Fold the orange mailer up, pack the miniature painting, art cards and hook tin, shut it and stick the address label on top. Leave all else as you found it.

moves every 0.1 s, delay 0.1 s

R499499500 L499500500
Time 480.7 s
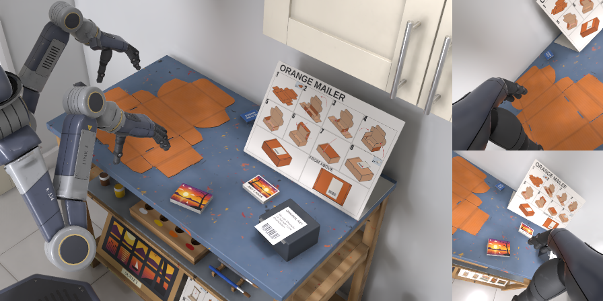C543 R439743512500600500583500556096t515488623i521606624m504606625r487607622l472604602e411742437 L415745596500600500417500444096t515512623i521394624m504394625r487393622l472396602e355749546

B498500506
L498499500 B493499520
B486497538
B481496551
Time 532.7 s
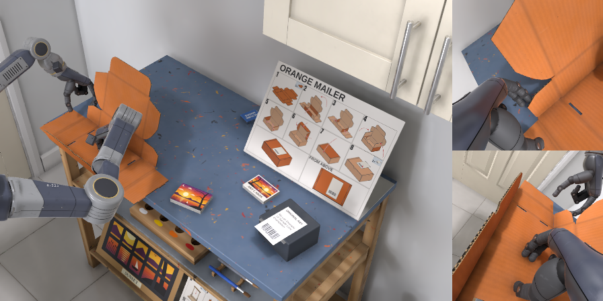C543 R403810579500600500437500577040t515519624i524574625m506574625r490541566l478539559e418757484 L374802628501596472415486449061t515491624i524415625m506415625r490460566l478461560e299772580

Rt497502500 L486496466511501501500
L492497463512501502500i500501500
L501501461512501500500
Rt498502500 L510505463511501498500i501502500
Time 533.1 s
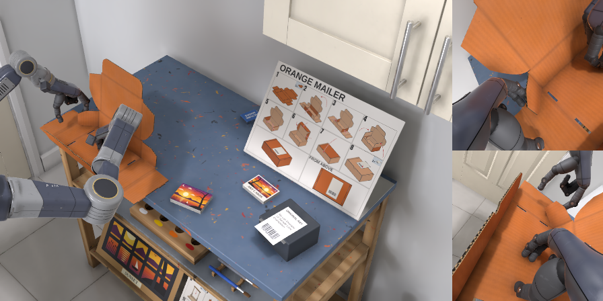C543 R403810579500600500437500578040t514519624i524574625m506574625r490541566l478539559e418757484 L369801614500599489415494448061t515491624i523415625m506415625r490460566l478461560e292785570

L517510467509501497500
Rt499502500i500500501 L523512475507501498500
L529511485504501499500
L529509494502500499500e511494505
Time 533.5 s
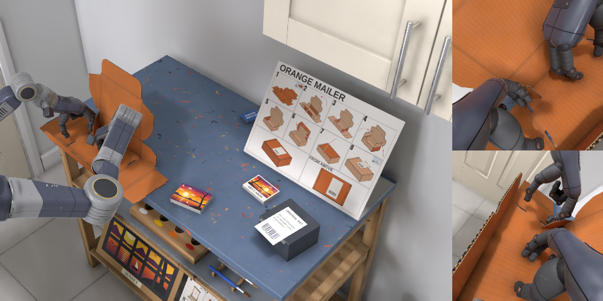C543 R403810579500600500437500577040t514519624i524574626m506574625r490541566l478539559e418757484 L378805602504600502414504449060t515491624i524417625m506415625r490460566l478461560e290792560

L525507500
Rt500502500 L516505503
L507502502i500499500
Ri499501500
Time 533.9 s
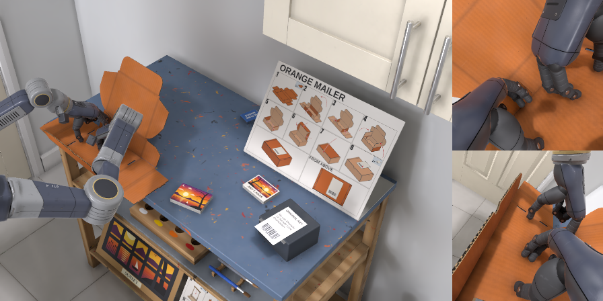C543 R403810579499600500437499577040t514519624i524574626m506574626r490541566l478539559e418757484 L387808602504600503414505449060t515491624i524417625m506416625r490460566l478461560e295789562

hold
Lm501499500
Rt501501500 Lm501499501
Ri500500499m501501500
hold
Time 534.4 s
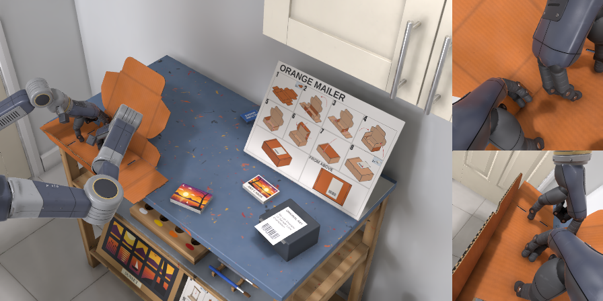C543 R403810579500600500437500577040t514520624i524574626m506575625r490541566l478539559e418757484 L387808602505600503414505449060t515491624i524416625m507416625r490460566l478461560e295789563

Lm500499500
hold
Ri500500501
Rt501501500m499500501
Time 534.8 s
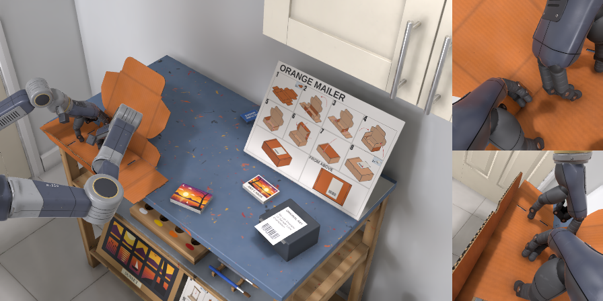C543 R403810579500600500437500577040t515520624i524574625m507575625r490541566l478539559e418757484 L387808602505600503414505449060t515491624i524416625m507415626r490460566l478461560e295789563

hold
Rt501501500
L494498499
L483492498
Ri500501500 L474486501499500501500m499500499
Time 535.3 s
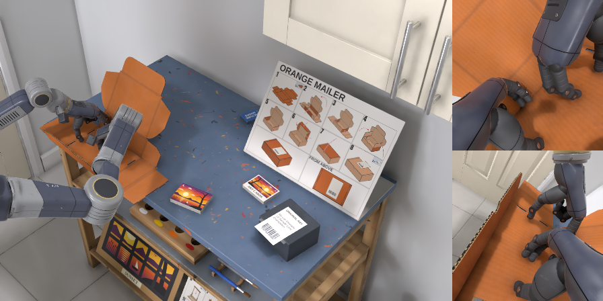C543 R403810579500600500437500577039t515520624i523574625m506575625r490541566l478539559e418757484 L386808601505600503414505449061t515491624i524416625m507415626r490460566l478461560e294790562

L470483507497500501500
Rt501500501 L473478513495500502500
Ri501502500 L479471519494501503500
L481469514496502501500
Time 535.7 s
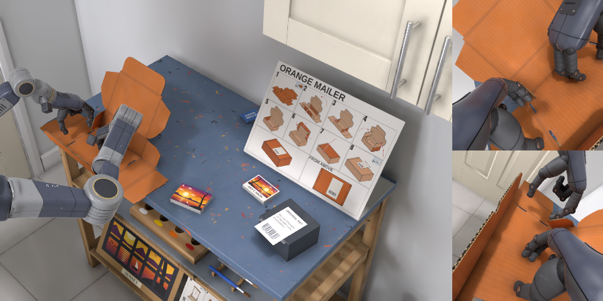C543 R403810579500600500437500577039t515520624i523574625m506575625r490541566l478539559e418757484 L374800604503600499414502448060t515491624i524416625m506415625r490460566l478461560e290790563

L479473499501504496500
Rt501500500 L477481484505507492500
L476491474508508489500
L478503473509508489500
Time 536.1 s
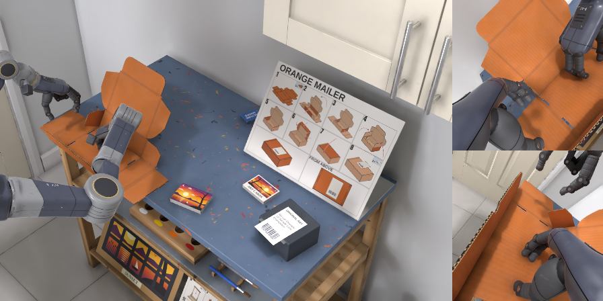C543 R403810579500600500437501577040t515520625i524575625m506574625r490541566l478539559e418757484 L365789604508600499411507454061t515491624i524416625m506415625r490460566l478461560e287790565

L482516476508507490500
Ri500500501 L488526484505505493500
L496532494
L505526506
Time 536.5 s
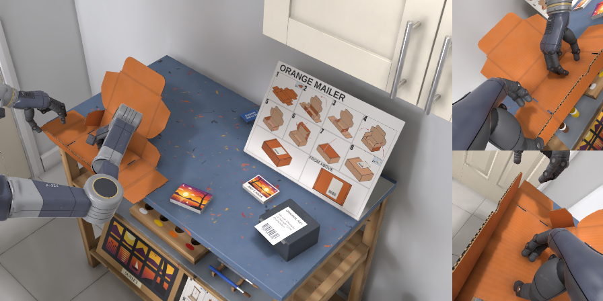C543 R403810579500600500437500577040t515520624i524575625m506574625r490541566l478539559e418757484 L357794595524597509410525465061t515491624i524416625m506415625r490460566l478461560e277800544

Ri499500500 L512512519500499500500
L520501524500498500500
R500509498i499499500 L527498520500497500500
L532499512500495502500
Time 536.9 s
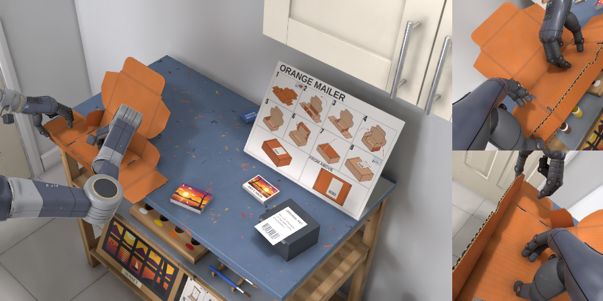C543 R403810579500600500437500577040t515519624i524575626m506574625r490541566l478539559e418757484 L362801601524597509410526464061t515492624i524416625m506415625r490460566l478461560e278800546

L534502504499492504500
L534507495497490506500t501497500
L531513487495488508500t502497501m501500501
Rt502500500i501499500 L524517482496490508500i499491501e518493507
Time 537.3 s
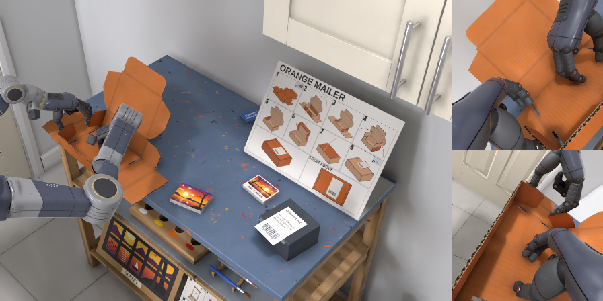C543 R404810579500600500437500578040t515519624i523575626m506574625r490541566l478539559e417757484 L376801603518598509413520454057t513492624i524423625m506415625r490460566l478461560e286795556

L514516477498493506500i498490501
L504511475t502500500i497494500
Ri501499500 L499506475499499501500i499499500
L497503483t502501500i500502500
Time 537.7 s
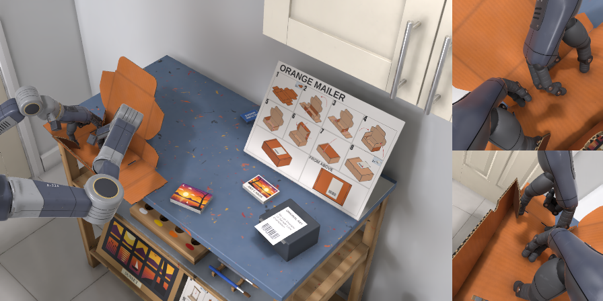C543 R404810579500600500437500578040t515519624i523574625m506574625r490541566l478539559e418757484 L383806594509599506417511445060t515489625i523413626m507415626r490460566l478461560e291794555

L498501492
Rm501502501 L499501497500500500500t502503500
Lt502504500
Lt503505500i500501500
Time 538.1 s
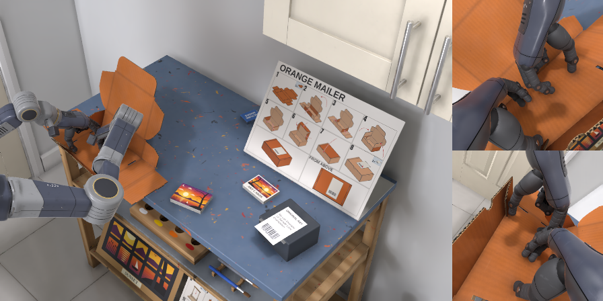C543 R404810579500600500437500578040t515519624i524574625m506574625r490541566l478539559e418757484 L383807589509599506417511445057t514487625i523415626m507415626r490460566l478461560e290795553

Lt503506500
Lt503506500
Rt501500501 Lt503506500
Rm500502501 Lt503506500
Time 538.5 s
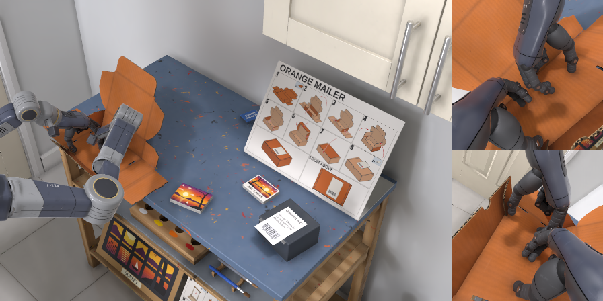C543 R404810579500600500437500578040t516519624i524575625m507574625r490541566l478539559e418757484 L383807589509599506417511445058t514488624i523416626m507415626r490460566l478461560e290795553

Lt503507500
Ri500498499m499502500
Rt500499500 Lt503507500
hold
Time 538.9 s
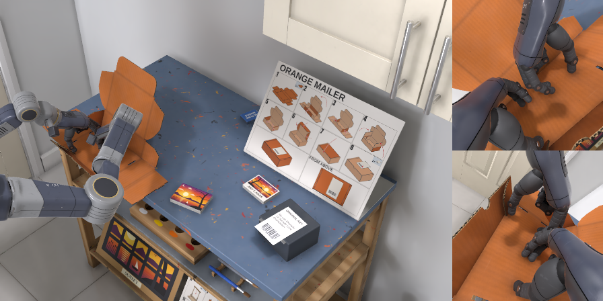C543 R404810579500600500437500577039t515520625i524573625m506575625r490541566l478539559e418757484 L383807589509599506417511445058t515489624i523416626m507415626r490460566l478461560e290795553

Ri500501500 Lt503508500
hold
hold
Ri500501501 L501496511
L500490524500501499500
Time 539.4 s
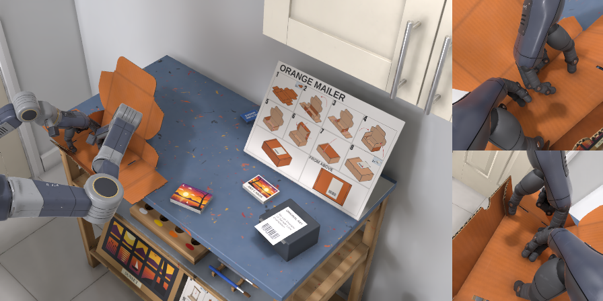C543 R404810579501600499437501577039t515520624i524573625m506575625r490541566l478539559e418757485 L383807590509599506417511445060t516491625i523416626m507415626r490460566l478461560e290795553

Ri500502501 L494484530501503498500t501504499
Rt501498500m501501501 L487480529502505496500t499499500
Rm501500501 L481471522504507494500t498495500
L476464514504509493500
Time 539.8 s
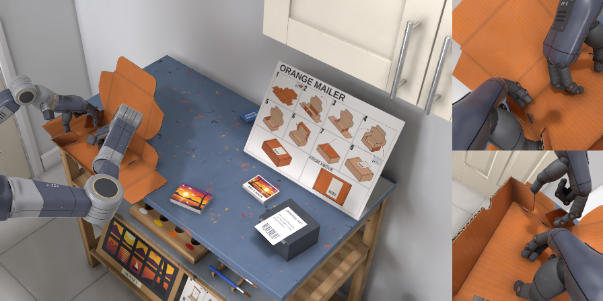C543 R404810579500600500437500577039t515520624i524573625m506575625r490541566l478539559e418757484 L380799602513599508415515450065t517496624i523416626m507415626r490460566l478461560e290793558

Rt501498501 L474471510503512492500
Ri499503501 L473483509502515492500t499498500
Ri499504501 L473493508501516492500
L474498507501516492500
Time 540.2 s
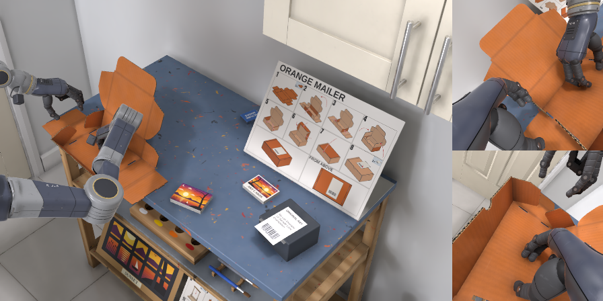C543 R404810579500600500437500577039t515520624i524573626m506575625r490541566l478539559e418757484 L368788607527596508409528469061t515491624i523416626m507415626r490460566l478461560e284794559

Ri500504500 L475501507501517492500
L475501508501517492500
Rt502498500i500504500 L475500509501517492500
Ri500503500 L475500508501517492500
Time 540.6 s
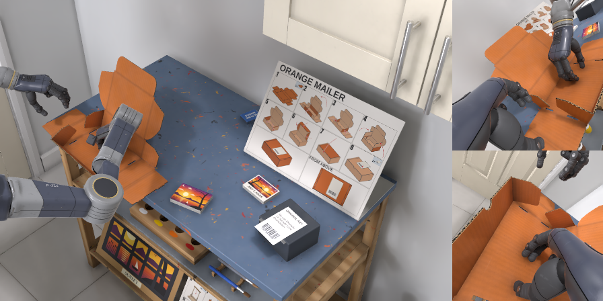C543 R404810579500600500437500577040t515520625i523575625m507574625r490541566l478539559e418757484 L358788610540592501409540492060t515491624i523416626m507415626r490460566l478461560e278795558

L476500507501516493500
L479500506501514493500
L487500504500509496500
Rm499501501
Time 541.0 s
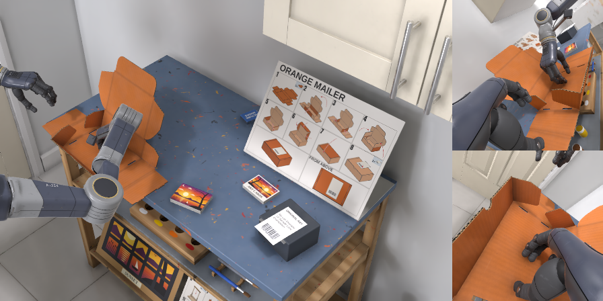C543 R403810579500600500437500577040t515519624i523575625m507574625r490541566l478539559e418757484 L348788613550587493414550513060t515491624i523416626m507415626r490460566l478461560e275793562

hold
Ri500502501
Ri501502501
hold
L496505498500499496500
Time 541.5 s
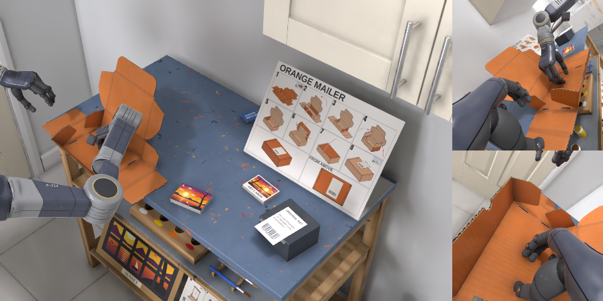C543 R403810579500600500437500577040t515519624i523575625m506574625r490541566l478539559e418757484 L348788613549587492414550514060t515491624i523416626m507415626r490460566l478461560e275793563

Ri501502500 L489514496499499490500
L484524495498499487500
Ri501501500m500502501 L484532495498499486500
L489535497498499488500
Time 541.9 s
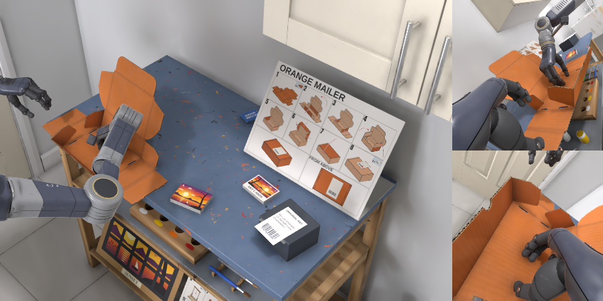C543 R403810579500600500437500577040t515519624i524575625m506574625r490541566l478539559e418757484 L344793611560580491421560512060t515491624i523416626m507415626r490460566l478461560e273796555

L496535500499499493500
Ri500501500 L501532502
Rt501499501 L505529504
L509521507
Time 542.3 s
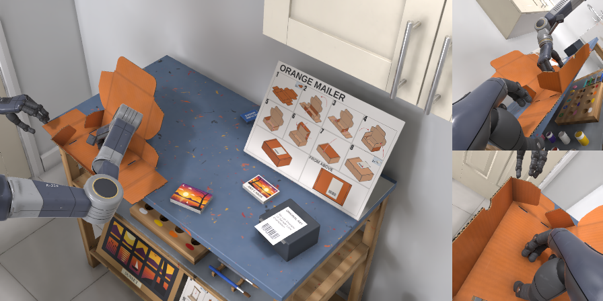C543 R403810579500600500437500577041t515519624i524575625m506574625r490541566l478539559e418757484 L342808611569572491429570510060t515491624i523416626m507415626r490460566l478461560e273799549

Ri500500501 L513509510
Rm500502500 L515501512
Ri500499500 L515498511e501494516
L512492508500500500500
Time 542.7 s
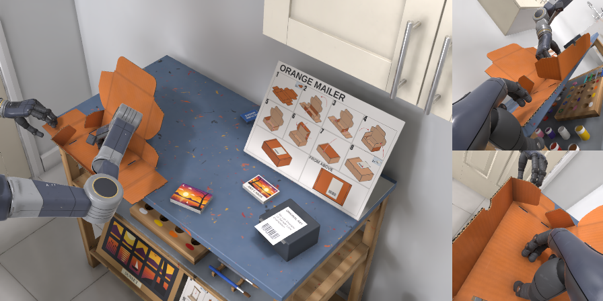C543 R403810579500600500437500577040t515519625i524575626m506574626r490541566l478539559e418757484 L347814616569572491429570510060t515491624i523416626m507415626r490460566l478461560e275797553

Rm501500500 L505482503500501500500
Rm500499500 L504471498500502500500
L505464494500504500500
Rm500499500 L509462490500505501500
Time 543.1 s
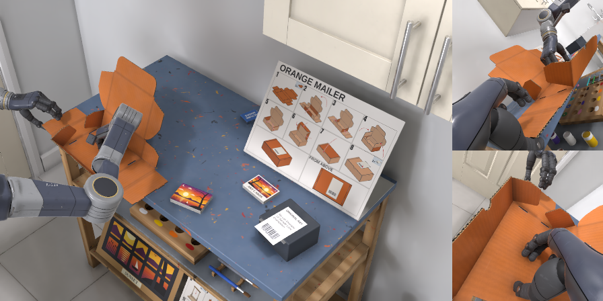C543 R403810579500600500437500577041t515519625i524575625m506575625r490541566l478539559e418757485 L350806617569572489429569511060t515491624i523416626m507415626r490460566l478461560e275795557

L514463487500506502500
Rt502500500m500499500 L519466484500507501500
Ri499499500 L522468482501508501500t501498500
L525473479501508502500
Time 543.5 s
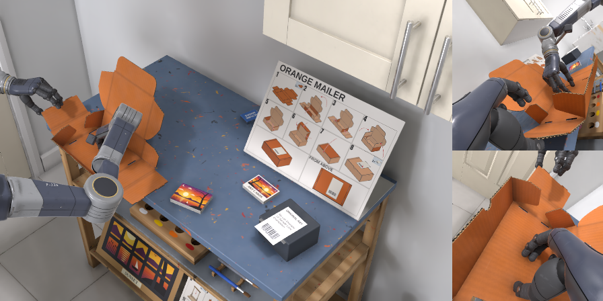C543 R403810579500600500437501577041t515519625i524575625m506575625r490541566l478539559e418757485 L356790612566573483429568518062t514492624i523416626m507415626r490460566l478461560e277793562

Rm500499500 L527477477500508502500t501497500
L529482475500509501500
Rm500499500 L530488474501509501500t500497500
Rt502501500 L527493477501508501500t500497500
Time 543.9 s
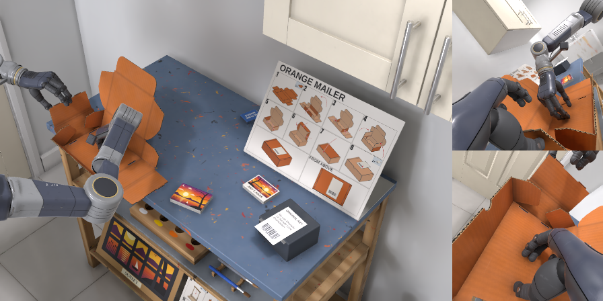C543 R403810579500600500437500577041t515519625i524575625m506575625r490541566l478539559e418757484 L367780602561575476430566528061t515492624i523416626m507415626r490460566l478461560e282790566

L522497481500507501500e509494507
Rm500499500 L509500492500503500500
Ri500498500 L491501507500497499500
Rt502501500 L477503519499493498500
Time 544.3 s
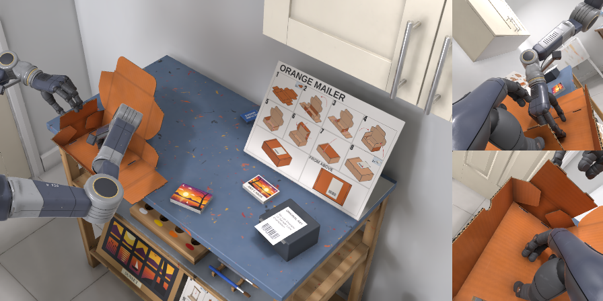C543 R403810579500600500437500577041t515519624i523575625m506575625r490541566l478539559e418757484 L376779594557577471432564535060t515491624i523416626m507415626r490460566l478461560e286788569

L469509525499490498500
L467514527499490498500
L467516527499491498500
L471511524500492499500t500500501
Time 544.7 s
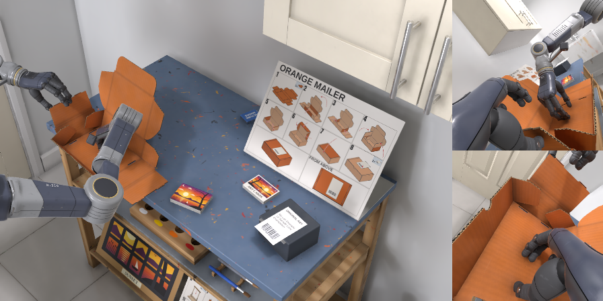C543 R403810579500600500437500577041t515519624i524575625m506574625r490541566l478539559e418757484 L364782605563574478430567525059t515490624i523416626m507415626r490460566l478461560e280791565

Rt502502500 L477503517500495500500t500501500
L485498510500498500500
Ri500497500 L493497504500499500500
hold
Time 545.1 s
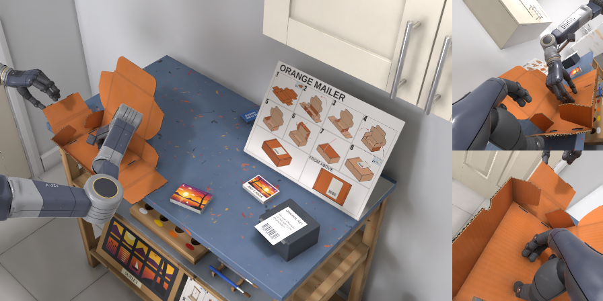C543 R403810579500600500437500577041t515519624i524575625m506574625r490541566l478539559e418757484 L353784613566573483429568519059t515490624i523416626m507415626r490460566l478461560e277792564

hold
L501500500
Rm500500501
hold
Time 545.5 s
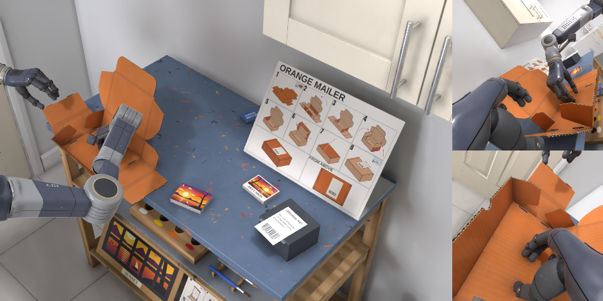C543 R403810579500600500437500577041t515519624i524575625m506574625r490541566l478539559e418757484 L353784614566573483429568518060t515490624i523416626m507415626r490460566l478461560e276792564

R500502497t502493501i500507500m500510501 L498495503501501503500t500495500i500508500m500505500
R501491498499502499500t503490500i500510499m500513500e504492499 L494487511503502508500i500510500
R501475500500504499500t501490500i500511500m500514500e507484499 L492482516504502513500t500495500i500505500m500505500
R501460500500505500500t499495500i500505500m500505500e508480499 L491480517504503515500t500496500i500504500m500506500
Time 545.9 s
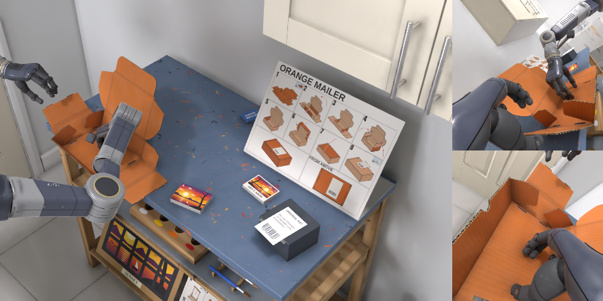C543 R404807579501600499438501579056t517512625i524582625m506584626r490541566l478539559e418756484 L351781617559579484424561522050t515486624i523424626m507420626r490460566l478461560e276789569

R503458496500507501500t498499500m500499500e508482497 L496481513505503516500t500496500m500506500
R508464491499511501500i500499500e509483490 L505485506505504516500t500496500
R512474485498515502500 L517491495505505515500i500502500m500502499
R513484481497516502500 L530497485506505515500t500492499i500504499m500504498r500500498l501500498
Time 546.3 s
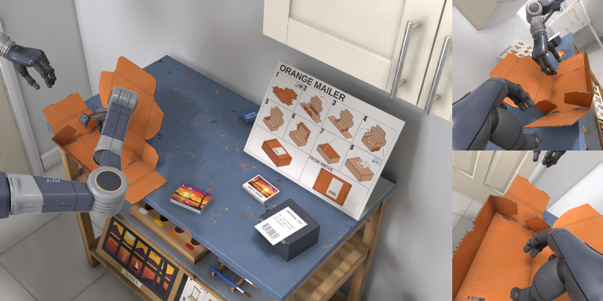C543 R406791577499600498450501587061t516509625i524585625m506585626r490541566l478539559e422747481 L351774622538592487413540530041t515482624i523426626m507426626r490460566l478461560e277777581

R513491479497516502500 L538501478506505515500t500499500i500499500m500499500r500501500l501500500e520484511
R514493479497515502500 L541503475506506514500r500501500
R513494480498515503500 L536504477505505512500m500498501r500500501l500500501
R512494481498514502500e504495482 L528503481504504509500
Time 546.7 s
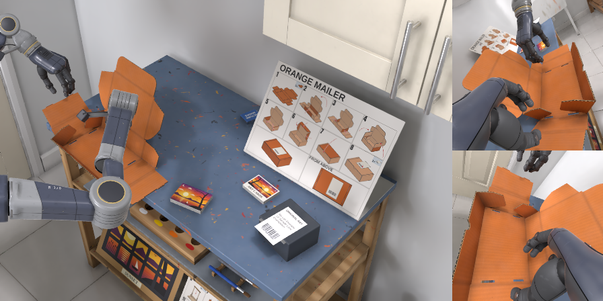C543 R412787568495600495472504596060t515509625i524585625m506585626r490541566l478539559e426745471 L367776613515599493410516540039t515480624i523426626m507426625r490460566l479461560e286769587

R513496485498514502500e503495485 L521505483503504506500
R516499492498514503500e502496491 L517510483503505503500
R519502496498515504500 L517516480502507503500
R521503497499515504500 L521521475502508504500
